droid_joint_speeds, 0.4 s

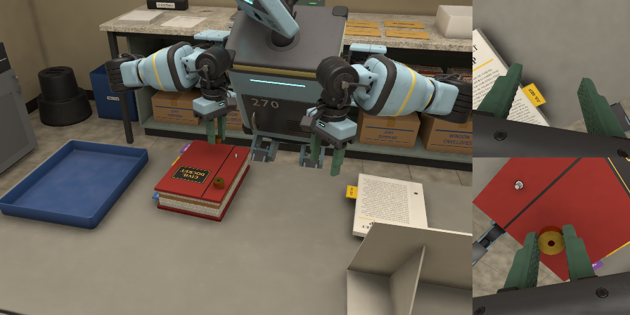R joints 128 32 -75 116 102 -104 -156, 425 -107 116, 0 1 -100, 88 -47 0, 25. L joints 134 40 -80 101 102 -105 -158, 505 192 142, 0 0 -100, -66 -75 0, 60. Torso joints 317. Base. Camera 1283 239 632, -80 -27 -53, -32 95 -1

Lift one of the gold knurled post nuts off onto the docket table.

[-0.01, 0.65, 0.06, 0.24, 0.06, -0.05, -0.01, 1.00, -0.01, -0.24, 0.00, -0.16, -0.03, 0.01, 0.02, 0.45, -0.003, 0.000, 0.000, 0.000]
